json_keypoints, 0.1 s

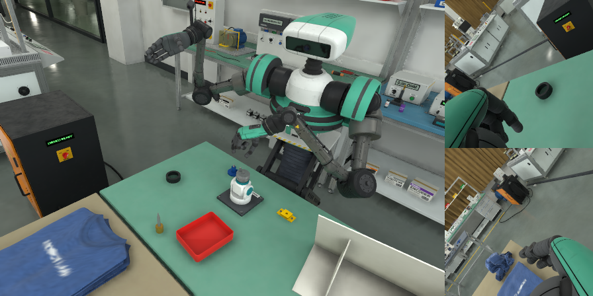R 442 -384 494, 82 55 -18, 52 -83 -19, 96, tips 15 -12 123, 21 106 124, 4 106 125, -13 107 122, -28 104 102. L 388 -76 186, 17 -15 -97, -44 87 -21, 19, tips 14 -23 125, 15 -71 125, 7 -43 74, -10 -40 66, -22 -39 59. Base. Camera 1130 367 763, -68 -48 -55, -60 80 5
{"right": {"points": [344.2, -450.3, 516.2, 412.0, -336.1, 505.4, 472.0, -432.8, 482.9], "thumb": [15.0, -12.0, 123.1], "index": [21.1, 105.6, 124.2], "middle": [3.9, 106.3, 125.3], "ring": [-12.5, 106.7, 121.6], "little": [-28.1, 104.4, 102.2]}, "left": {"points": [367.3, -57.9, 302.8, 379.5, -59.1, 181.8, 396.6, -93.5, 190.2], "thumb": [14.5, -22.9, 124.7], "index": [14.8, -71.1, 125.5], "middle": [6.6, -43.4, 73.6], "ring": [-10.3, -40.4, 66.1], "little": [-21.8, -39.2, 59.2]}, "base": [0.0, 0.0, 0.000]}

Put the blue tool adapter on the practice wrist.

{"right": {"points": [344.3, -450.7, 516.0, 412.2, -336.5, 505.1, 472.2, -433.1, 482.7]}, "left": {"points": [339.8, -74.1, 293.3, 360.2, -78.0, 173.5, 363.8, -116.1, 181.7], "thumb": [14.9, -23.6, 124.6], "middle": [6.6, -43.5, 73.9], "ring": [-9.9, -40.1, 65.3], "little": [-20.7, -39.5, 59.1]}, "base": [0.2, -0.2, 0.000]}
